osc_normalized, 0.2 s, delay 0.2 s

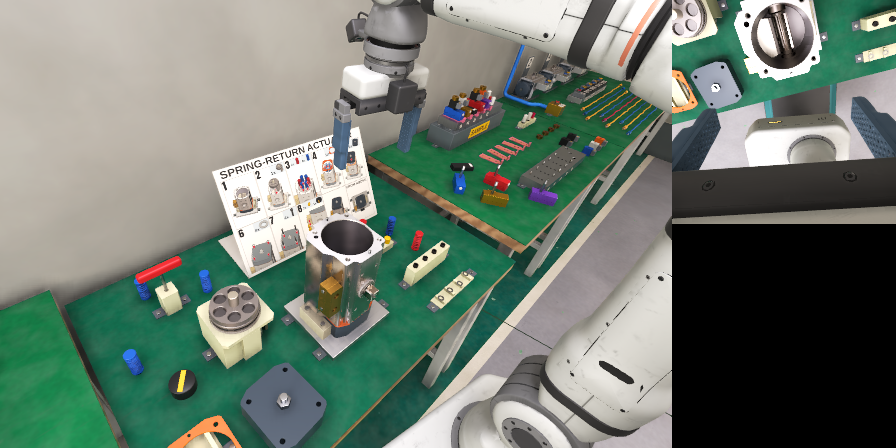R 425 61 1186, 0 0 -100, 0 -100 0, 110. Base. Camera 59 390 1451, 61 -46 -65, -54 -84 8

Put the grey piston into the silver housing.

[0.014, 0.042, -0.045, 0.000, 0.000, 0.000, -0.27, 0.000, 0.000, 0.000]
